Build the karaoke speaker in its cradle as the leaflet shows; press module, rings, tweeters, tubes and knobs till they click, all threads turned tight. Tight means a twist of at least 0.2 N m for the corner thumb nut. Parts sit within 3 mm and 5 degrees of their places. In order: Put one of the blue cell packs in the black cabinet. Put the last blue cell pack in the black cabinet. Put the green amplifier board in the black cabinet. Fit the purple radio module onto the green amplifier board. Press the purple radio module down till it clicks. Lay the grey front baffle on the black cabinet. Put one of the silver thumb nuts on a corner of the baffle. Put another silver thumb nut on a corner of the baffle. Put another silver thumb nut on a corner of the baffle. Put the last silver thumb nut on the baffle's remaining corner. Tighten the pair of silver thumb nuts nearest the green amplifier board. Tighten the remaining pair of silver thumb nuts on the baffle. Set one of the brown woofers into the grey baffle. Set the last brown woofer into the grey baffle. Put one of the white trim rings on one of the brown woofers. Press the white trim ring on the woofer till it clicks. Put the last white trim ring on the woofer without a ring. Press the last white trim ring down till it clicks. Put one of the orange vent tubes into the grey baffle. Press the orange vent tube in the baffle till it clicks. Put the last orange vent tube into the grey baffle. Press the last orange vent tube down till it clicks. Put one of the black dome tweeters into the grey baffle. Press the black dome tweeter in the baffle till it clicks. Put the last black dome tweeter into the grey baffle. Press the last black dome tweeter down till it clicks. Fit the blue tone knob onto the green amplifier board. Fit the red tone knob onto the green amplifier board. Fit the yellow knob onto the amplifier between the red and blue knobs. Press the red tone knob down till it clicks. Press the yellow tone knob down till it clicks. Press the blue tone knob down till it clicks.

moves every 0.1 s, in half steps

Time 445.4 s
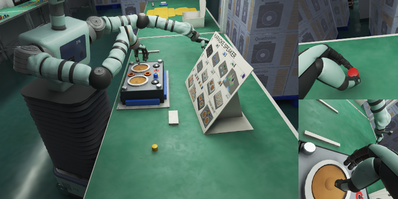C533 R480625535501600501562499578034t513516604i518563605m504563605e442603449 L583645592521582447407500463009t514477604i514448605m505462553e480591612

L486494476500498500500
L476494447500496500500
L465494421500494500500
L456494404500494500500
L451494397500494500500
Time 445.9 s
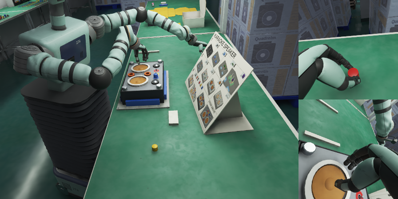C533 R480625535501600501562499578034t513516604i518563605m504563605e442603449 L576644573523582448409500459009t514477604i514448605m505462553e480582613

L454496400499494499500
L465496421499494499500
L475494444
L486494471499498499500
hold
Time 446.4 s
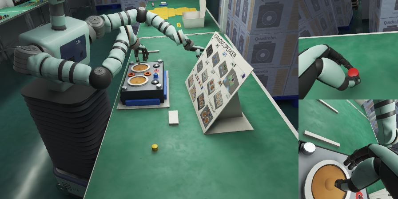C533 R480625535501600501562499578034t513516604i518563605m504563605e442603449 L569644557526582448411501455009t514477604i514448605m505462553e480582611

L496496499499500501500
hold
hold
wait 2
L497498500
hold
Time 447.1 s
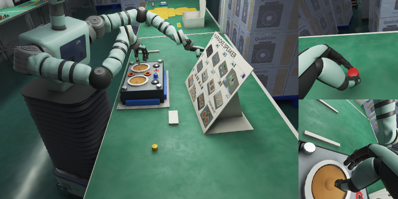C533 R480625535501600501562499578034t513516604i518563605m504563605e442603449 L569644557525582448410500456009t514477604i514448605m505462553e480582611

hold
hold
L496516499506498500500
L494534497510498501500
L497532497
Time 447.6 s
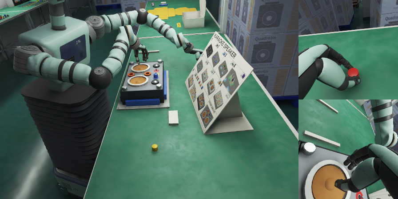C533 R480625535501600501562499578034t513516604i518563605m504563605e442603449 L569650557525584452411501455009t514477604i514448605m505462553e481584610

L497520500
L496508499
hold
Lt500490497
hold
Lt499492498i500507498
Lt500498499i500503499
